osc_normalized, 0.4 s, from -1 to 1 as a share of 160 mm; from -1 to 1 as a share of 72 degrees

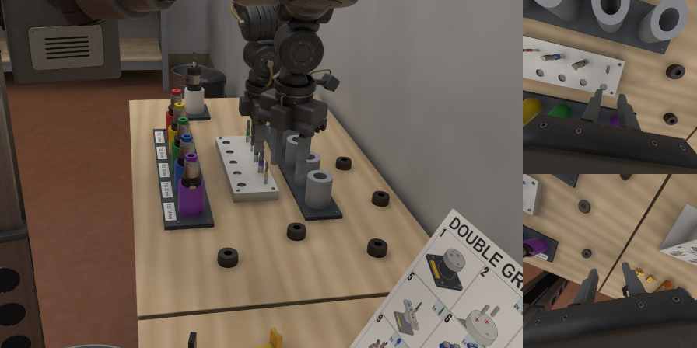R 380 -362 261, 0 0 -100, 49 -87 0, 43. L 462 -47 141, -1 0 -100, -20 -98 0, 28. Base. Camera -64 -1193 738, 38 80 -47, 92 -40 6

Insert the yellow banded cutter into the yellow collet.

[0.000, 0.000, 0.000, 0.000, 0.000, 0.000, 0.22, 0.140, 0.023, -0.100, 0.000, 0.000, 0.000, 0.49, 0.000, 0.000, 0.000]
